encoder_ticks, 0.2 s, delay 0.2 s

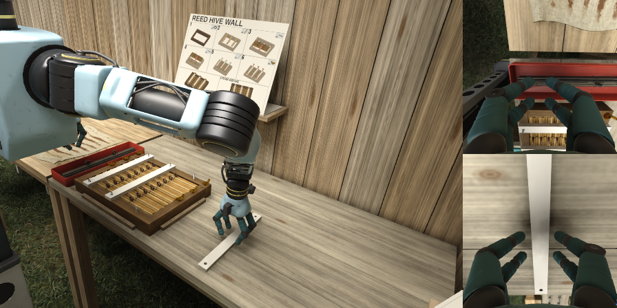R joints 81 72 -122 99 -102 50 -58, 384 -388 30, 0 0 -100, 2 -100 0, 43, tips 19 -29 130, 19 29 131, -19 29 131, -19 -30 131. L joints 67 87 -98 136 -114 70 55, 295 298 125, 0 0 -100, 100 2 0, 16, tips 19 16 131, 19 -16 131, -19 -16 131, -19 16 131. Torso joints 814. Base. Camera -219 -768 633, 74 50 -44, 59 -81 7
2968,2863,654,3178,891,2620,1386,43,19,-29,130,19,29,131,-19,29,131,-19,-30,131,2811,3041,928,3599,745,2844,2670,16,19,16,131,19,-16,131,-19,-16,131,-19,16,131,814,0,0,2048

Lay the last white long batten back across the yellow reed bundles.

2920,2842,675,3146,883,2593,1387,43,19,-30,130,19,30,131,-19,30,131,-19,-30,131,2809,3039,927,3597,743,2843,2671,16,19,16,131,19,-17,131,-19,-16,131,-19,16,131,815,0,0,2048
